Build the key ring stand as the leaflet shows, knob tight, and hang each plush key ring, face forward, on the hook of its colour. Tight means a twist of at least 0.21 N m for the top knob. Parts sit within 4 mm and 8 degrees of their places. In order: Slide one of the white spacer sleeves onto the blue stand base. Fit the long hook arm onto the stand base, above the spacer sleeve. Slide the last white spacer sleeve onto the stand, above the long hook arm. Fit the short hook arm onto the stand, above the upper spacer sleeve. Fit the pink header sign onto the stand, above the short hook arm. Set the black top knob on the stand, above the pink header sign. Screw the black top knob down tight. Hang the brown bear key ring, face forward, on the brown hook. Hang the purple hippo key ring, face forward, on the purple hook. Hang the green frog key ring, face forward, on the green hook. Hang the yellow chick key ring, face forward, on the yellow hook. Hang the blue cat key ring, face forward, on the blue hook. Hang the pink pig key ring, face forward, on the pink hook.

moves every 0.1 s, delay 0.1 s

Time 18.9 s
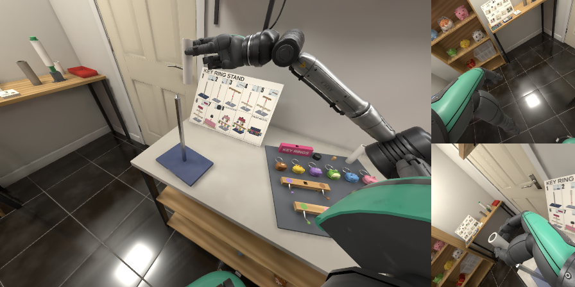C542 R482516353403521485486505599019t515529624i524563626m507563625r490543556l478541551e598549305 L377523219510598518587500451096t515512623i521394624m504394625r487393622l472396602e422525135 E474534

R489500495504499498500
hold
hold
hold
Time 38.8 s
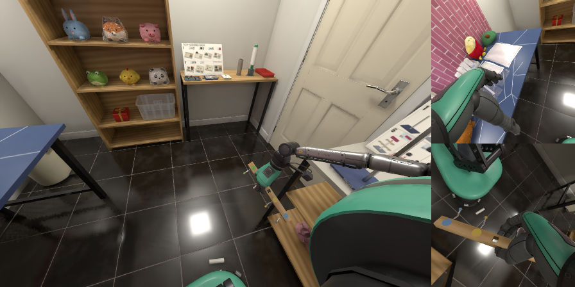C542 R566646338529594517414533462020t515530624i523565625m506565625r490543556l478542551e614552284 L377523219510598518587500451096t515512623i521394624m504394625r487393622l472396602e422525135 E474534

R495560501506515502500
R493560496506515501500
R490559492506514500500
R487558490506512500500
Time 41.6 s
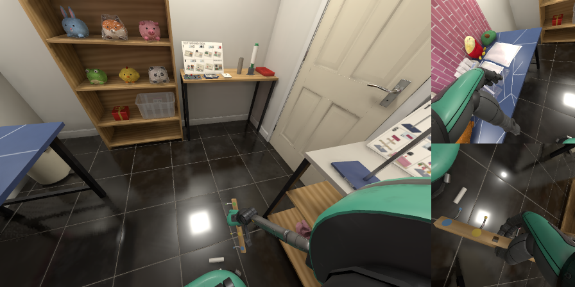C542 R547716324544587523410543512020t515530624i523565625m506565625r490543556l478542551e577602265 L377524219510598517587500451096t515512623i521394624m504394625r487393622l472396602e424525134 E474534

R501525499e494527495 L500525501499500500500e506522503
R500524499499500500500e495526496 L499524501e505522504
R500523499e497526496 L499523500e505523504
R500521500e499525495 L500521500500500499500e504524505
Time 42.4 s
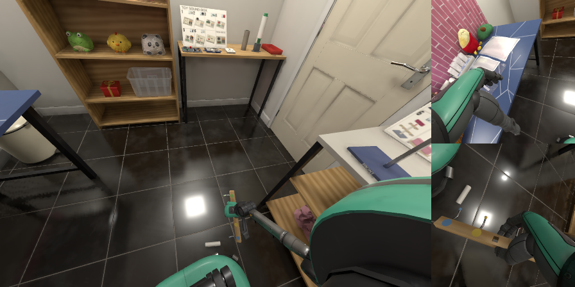C548 R553713313545587522411543513020t515530624i523565625m506565625r490543556l478542551e579601251 L381520211511598516587498450096t515512623i521394624m504394625r487393622l472396602e431522129 E474534

R499520500e499525495 L500520500e503525506
R500521500e498525495 L500521500e503526507
R500519500e499525494 L500519500e502525507
R500518500e499525494 L500518500e501526508
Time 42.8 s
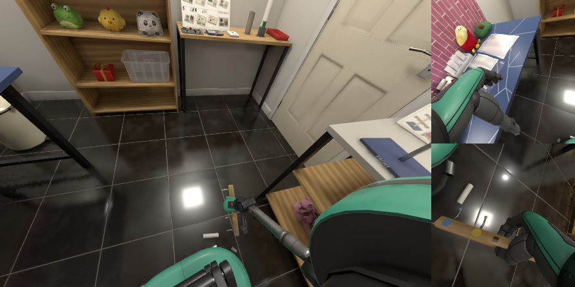C550 R555710308545587522411543513020t515530624i523565625m506565625r490543556l478542551e581598244 L383517207511598516586498450096t515512623i521394624m504394625r487393622l472396602e434519127 E474534

R499520500e497525494 L500520500e502527508
R499520501e496526495 L500521499e502528507
R500519501e496525494 L500520499e502528508
R499518501e495525493 L501518499e501527508
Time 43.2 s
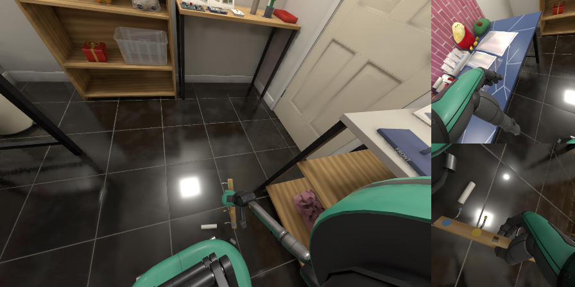C554 R559705301545587521411543514020t515530624i523565625m506565625r490543556l478542551e583596233 L386512202511598516586498449096t515512623i521394624m504394625r487393622l472396602e436519125 E474534

R499518501t504529489i499485495e493525492 L501518499e501528508
R499516503501500500500e493525491 L500516498501500500500e500528509
R499511503e494524489 L500512498e498526510
R499505503501500500500e492516491 L501506498e497517507
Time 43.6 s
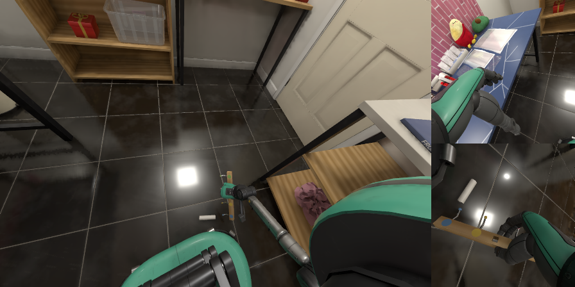C557 R562698294545587521411543516020t515530624i524565625m506565625r490543556l478542551e582593222 L388505196511598517585499448096t515512623i521394624m504394625r487393622l472396602e437516124 E474534

R499500503e491507495 L501501498e498507502
hold
L500501499500500500500
hold
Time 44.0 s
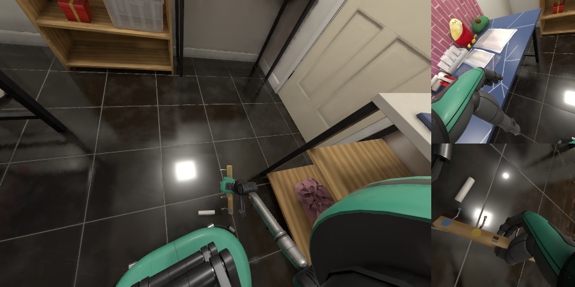C558 R563694294545587522411542517020t515530624i525565625m506565625r490543556l478542551e581591219 L389501195511598517585500447096t515512623i521394624m504394625r487393622l472396602e437514123 E474534

hold
R499508498e502501505
R498516497e504501511
R498520497501500500500e500503512
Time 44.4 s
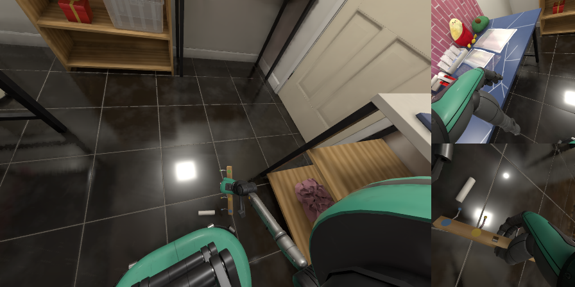C558 R562697293545587521411543516020t515530624i525565625m506565625r490543556l478542551e581591221 L389502195511598517585500447096t515512623i521394624m504394625r487393622l472396602e437514123 E474534

R498520497501501500500
R498520496
R498520496
R498520497500501501500
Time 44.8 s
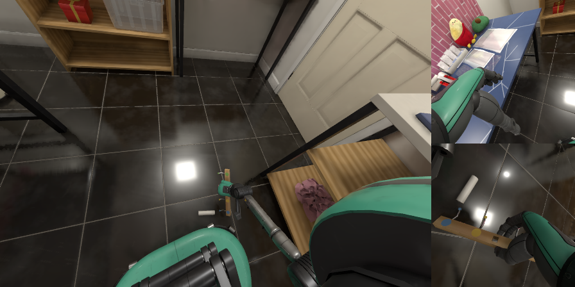C558 R561706292546586522411542518020t515530624i525565625m506565625r490543556l478542551e578593226 L389502195511598517585499447096t515512623i521394624m504394625r487393622l472396602e437514123 E474534

R499519497
R499517497
R498514498501500500500
R499508499
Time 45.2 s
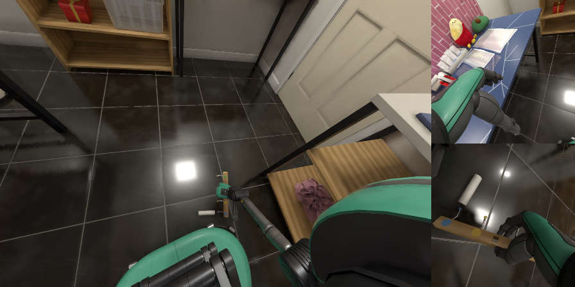C558 R561714291545587522411542519020t515530624i525565625m506565625r490543556l478542551e575595231 L389502195511598517585499447096t515512623i521394624m504394625r487393622l472396602e437514123 E474534

hold
hold
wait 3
R500500499
hold
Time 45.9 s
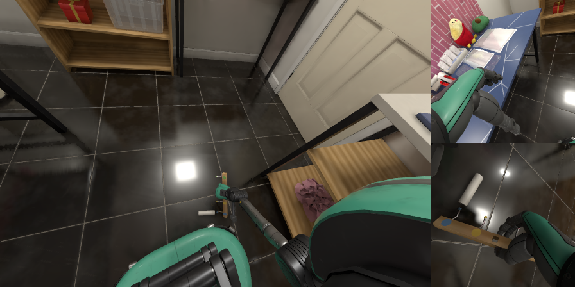C558 R561715291545586522411542519020t515530624i525565625m506565625r490543556l478542551e574595231 L389502195511598517585499447096t515512623i521394624m504394625r487393622l472396602e437514123 E474534

hold
hold
R497503499
R494504499500501500500t505529488m499484493
R492503500
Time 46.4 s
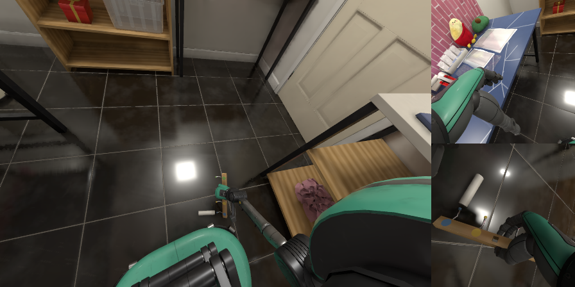C558 R559716290545586522411542519020t515530624i525565625m506565625r490543556l478542551e573595232 L389502195511598517585499447096t515512623i521394624m504394625r487393622l472396602e437514123 E474534

R492502500
R492500500
R492500499
R492500499
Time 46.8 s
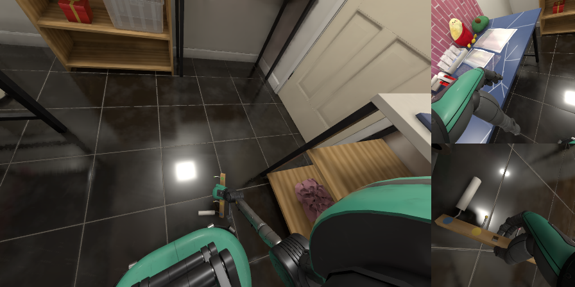C558 R556717290545586522411542520020t517530624i525565625m506564625r490543556l478542551e570596232 L389502195511598517585499447096t515512623i521394624m504394625r487393622l472396602e437514123 E474534

R492499500
R492499500t502529489m499486494
R492500499
R493500499500499500500
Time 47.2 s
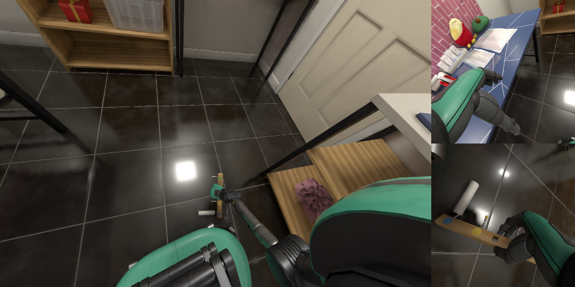C558 R553716290545586522411542520020t516529624i525565625m506564625r490543556l478542551e568596231 L389502195511598517585499447096t515512623i521394624m504394625r487393622l472396602e437514123 E474534

R495500499500497501500
R495500500500496501500
R495500500500496501500
R495500500500496501500
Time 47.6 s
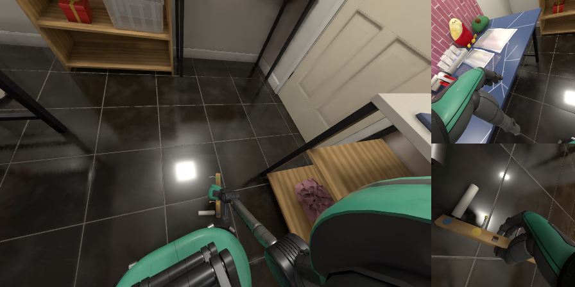C558 R550717290543587524410541516020t516529624i525565625m506564625r490543556l478542551e568596232 L389502195511598517585499447096t515512623i521394624m504394625r487393622l472396602e437514123 E474534

R495500499500496501500
R496500500500496501500
R497500501
R498500501500499500500
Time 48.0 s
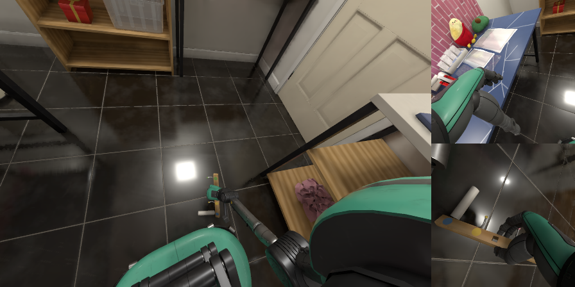C558 R548717290541587526409540510020t516529624i525565625m506564625r490543556l478542551e569596233 L389502195511598517585499447096t515512623i521394624m504394625r487393622l472396602e437514123 E474534

R499499500
hold
hold
R500498500500498502500
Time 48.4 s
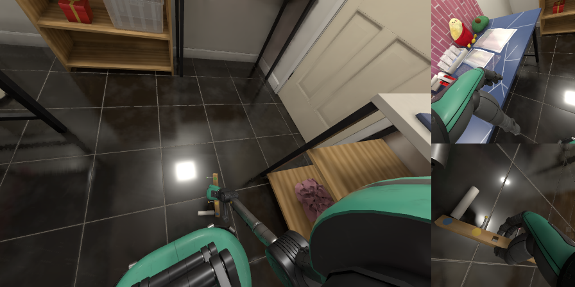C558 R548717290541587526409540510020t516529624i525565625m506564625r490543556l478542551e569596233 L389502195511598517585499447096t515512623i521394624m504394625r487393622l472396602e437514123 E474534

R499495500499496503500
R499492500500495505500e519496503
R499490499500495507500e524494503
R502490497500496509500e527493503
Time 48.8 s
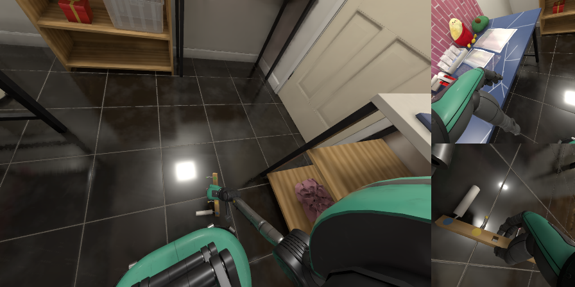C558 R547714290533590529406533504020t516529624i525565625m506564625r490543556l478542551e576595234 L389502195511598517585499447096t515512623i521394624m504394625r487393622l472396602e437514123 E474534

R503489498501497510500e528491504
R504488497502498510500
R504488497502498511500
R504489497501498511500t502529489i497484494
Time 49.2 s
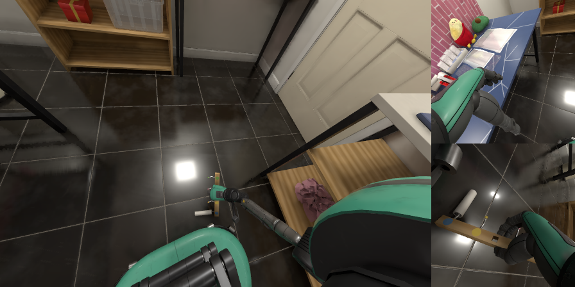C558 R548709289518593532402519501020t516529624i525565625m506564625r490543556l478542551e587591235 L389502195511598517585499447096t515512623i521394624m504394625r487393622l472396602e437514123 E474534

R503489499501498511500
R502488500501499511500
R501489500501499511500
R501489500500499511500
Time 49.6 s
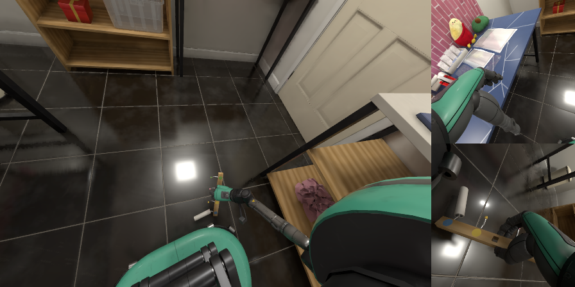C558 R549704289502594534400503499020t515529624i524564625m506564625r490543556l478542551e589589232 L389502195511598517585499447096t515512623i521394624m504394625r487393622l472396602e437514123 E474534

R500489500500499511500
R500489500500499511500
R500489500500499511500
R499488500500498511500
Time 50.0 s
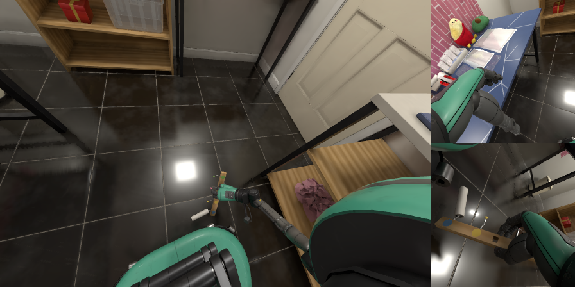C558 R548700289486593534401486498020t515529624i524564625m506564625r490543556l478542551e589589230 L389502195511598517585499447096t515512623i521394624m504394625r487393622l472396602e437514123 E474534

R497487500500498510500
R496486501500498510500
R495485501500498511500
R494484501500498511500
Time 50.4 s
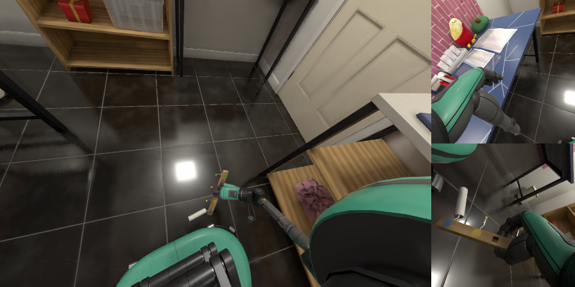C558 R546694289471590533405471494020t515529624i524564625m506564625r490543556l478542551e589589231 L389502195511598517585499447096t515512623i521394624m504394625r487393622l472396602e437514123 E474534

R493484501499498511500
R494484501499497510500
R493483501500497510500
R492481501500498511500
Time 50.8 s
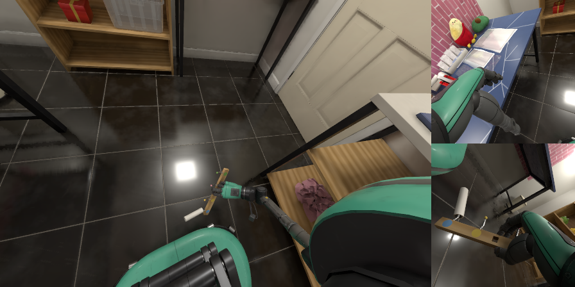C558 R542686290456584531410456491020t515529624i524564625m506564625r490543556l478542551e589589232 L389502195511598517585499447096t515512623i521394624m504394625r487393622l472396602e437514123 E474534

R491480500499499511500
R491478499499500511500
R491476499499500511500
R490476499499500511500
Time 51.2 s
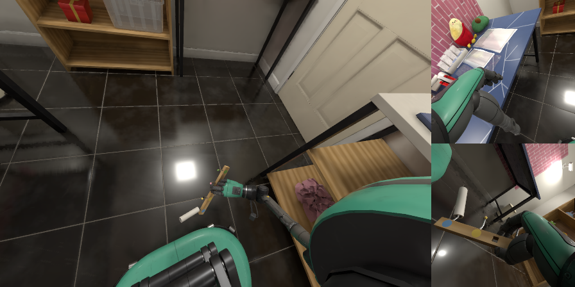C558 R539678289444577531418444491020t515529624i524564625m506564625r490543556l478542551e590589231 L389502195511598517585499447096t515512623i521394624m504394625r487393622l472396602e437514123 E474534

R490476499499500511500
R491478499499500510500
R493482500500500508500
R494487500500499506500
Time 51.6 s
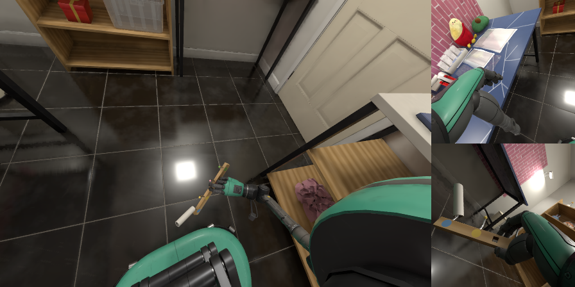C558 R534667289433568530428432492020t515529624i524564625m506564625r490543556l478542551e591588228 L389502195511598517585499447096t515512623i521394624m504394625r487393622l472396602e437514123 E474534

R496491500500500505500
R498495500
hold
hold
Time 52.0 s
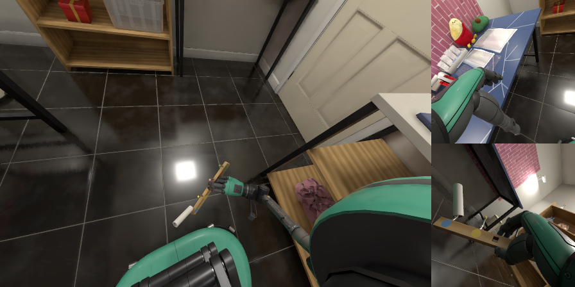C558 R533665289430565530431429492020t514529624i524564625m506564625r490543556l478542551e591588228 L389502195511598517585499447096t515512623i521394624m504394625r487393622l472396602e437514123 E474534

hold
R499491504498498502500e500500501
R498481510497496504500
R497470516496495506500
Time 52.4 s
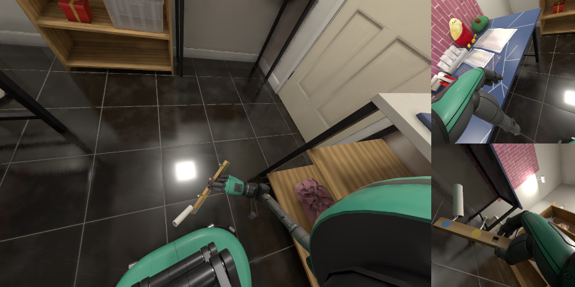C558 R532661291427563527433426491020t514529624i524564625m506564625r490543556l478542551e591588229 L389502195511598517585499447096t515512623i521394624m504394625r487393622l472396602e437514123 E474534

R497463519495494507500
R497458519495494508500
R498455517495494508500
R499453515495495507500
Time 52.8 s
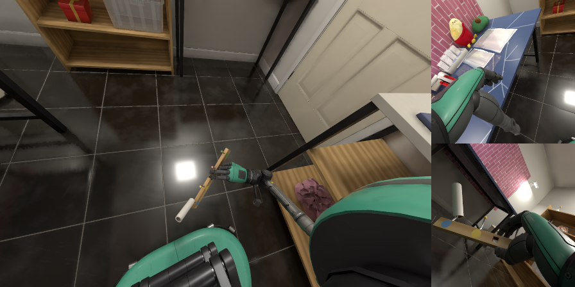C558 R531646298420558517441420491020t514529624i524564625m506564625r490543556l478542551e595586232 L389502195511598517585499447096t515512623i521394624m504394625r487393622l472396602e437514123 E474534

R500452512496495506500
R500452509497496506500t505530489e511492501
R501452508497496506500e510492499
R502451505497497505500
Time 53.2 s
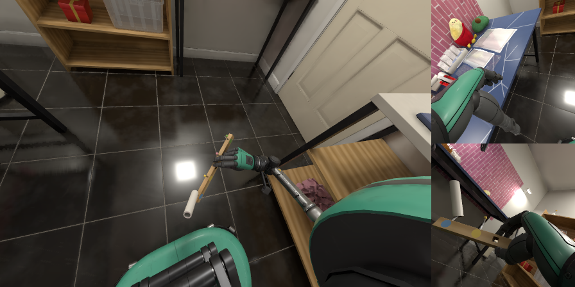C558 R531622303414550507449414492020t514529624i524564625m506564625r490543556l478542551e602581235 L389502195511598517585499447096t515512623i521394624m504394625r487393622l472396602e437514123 E474534

R504451503497497505500
R504451502497497504500
R504451501498497504500
R505451498498498503500e511488494
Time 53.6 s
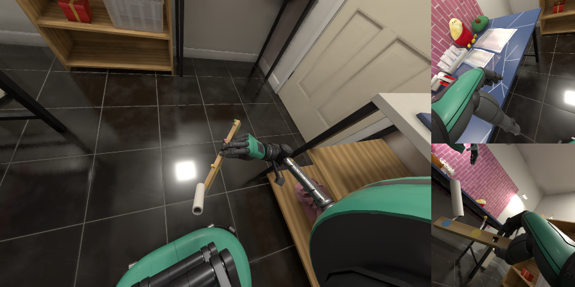C558 R532601304411546502454411493020t515529625i524564625m506564625r490543556l478542551e609575234 L389502195511598517585499447096t515512623i521394624m504394625r487393622l472396602e437514123 E474534

R506452497498499503500
R506452496499499503500
R506452495499498502500
R506452494499499502500
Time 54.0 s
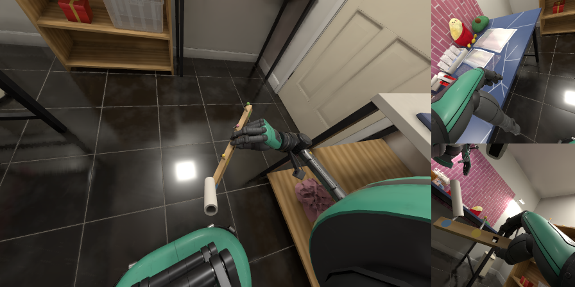C558 R535579302410543499457410494020t515529625i524564625m506564625r490543556l478542551e614569231 L389502195511598517585499447096t515512623i521394624m504394625r487393622l472396602e437514123 E474534

R507452493499499502500
R507454493e504492492
R507456493e503494493
R506462493
